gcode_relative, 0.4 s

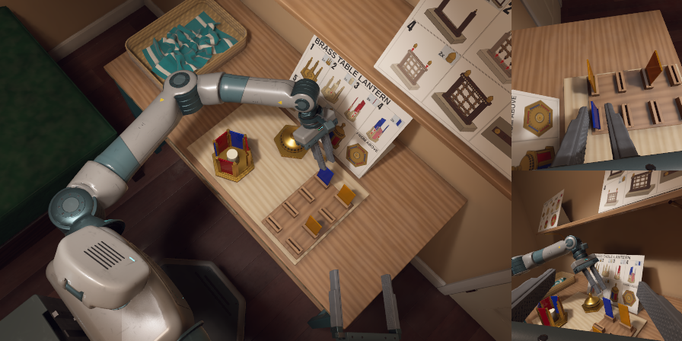R 470 -320 1197, 66 74 -7, 68 -64 -36, 128. L 702 -28 991, 0 -51 -86, -100 -2 1, 26. Base. Camera 212 -248 2166, 25 27 -93, 75 -67 0

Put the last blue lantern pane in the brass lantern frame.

T1 G91 G1 X-0.2 Y0.4 Z0.2
T2 G91 G1 X1.7 Y-2.2 Z0.1 A0.1 B-0.1 C-0.3 S25.9
